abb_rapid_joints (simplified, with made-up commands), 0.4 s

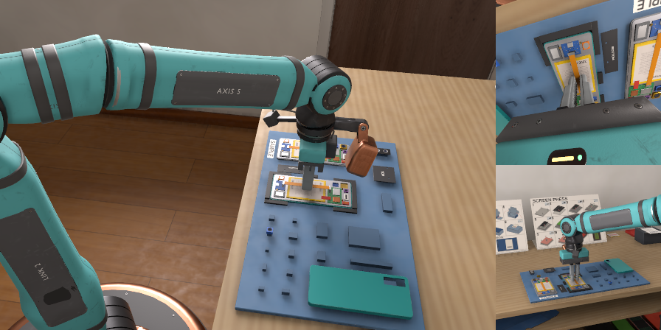R joints -32 -12 118 0 74 34, 451 248 33, 0 0 -100, 3 100 0, 8. Camera 400 -477 666, -8 77 -64, 99 11 2
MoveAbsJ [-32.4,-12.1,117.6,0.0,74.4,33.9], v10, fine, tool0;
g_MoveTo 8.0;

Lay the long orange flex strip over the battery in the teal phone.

MoveAbsJ [-32.4,-12.0,118.1,0.1,73.8,33.9], v20, fine, tool0;
g_MoveTo 6.8;
